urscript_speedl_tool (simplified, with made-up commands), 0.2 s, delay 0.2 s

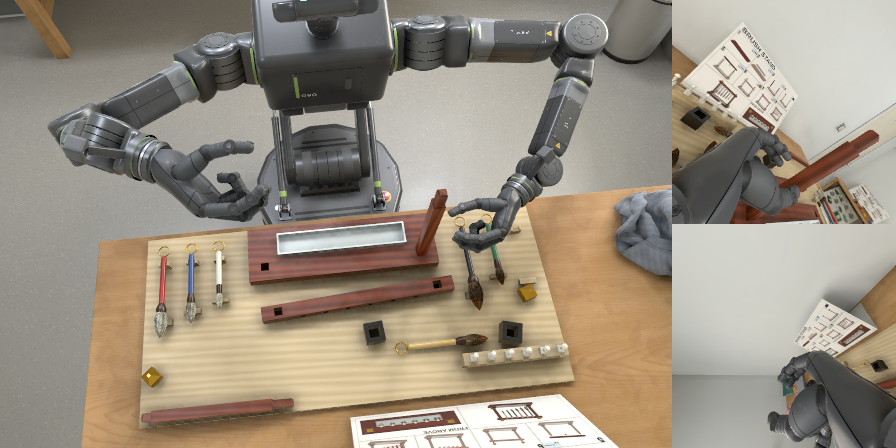R -117 575 333, 93 -33 18, 31 42 -85, 42, tips 15 18 124, 24 75 125, 7 75 125, -10 40 66, -22 39 60. L 224 923 410, -99 0 -12, -12 -1 99, 34, tips 16 -22 125, 24 -71 125, 6 -71 125, -10 -40 66, -22 -40 59. Base. Camera 1090, -1 91 41, 100 2 0

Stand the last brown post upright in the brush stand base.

right: speedl(in_tool([0.138, 0.047, -0.053, 0.23, 1.21, 0.65]), a=5)
right: rq_move(144)
right: set_thumb([0.000, 0.000, 0.000])
right: set_index([0.000, 0.000, 0.000])
right: set_middle([0.000, 0.000, 0.000])
right: set_ring([0.000, 0.000, 0.000])
right: set_little([0.000, 0.000, 0.000])
left: speedl(in_tool([0.000, 0.000, 0.000, 0.00, 0.00, 0.00]), a=5)
left: rq_move(163)
left: set_thumb([0.000, 0.000, 0.000])
left: set_index([0.000, 0.000, 0.000])
left: set_middle([0.000, 0.000, 0.000])
left: set_ring([0.000, 0.000, 0.000])
left: set_little([0.000, 0.000, 0.000])
set_base([0.000, 0.000, 0.00])
